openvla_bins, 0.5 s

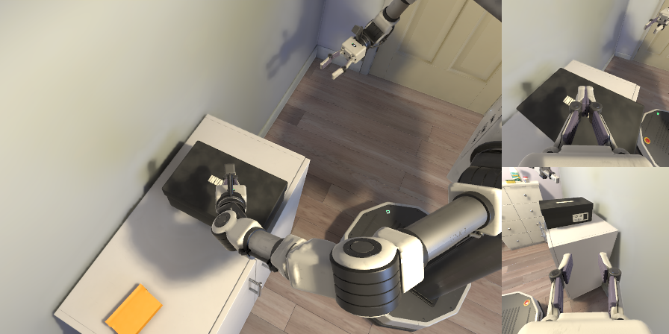R 272 -338 1246, -77 64 -7, -61 -70 36, 45. L -54 17 951, -6 -55 84, 100 0 7, 0. Camera 1860, 0 -51 -86

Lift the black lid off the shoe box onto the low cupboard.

74 205 121 164 74 105 118 87 206 138 123 121 100 3
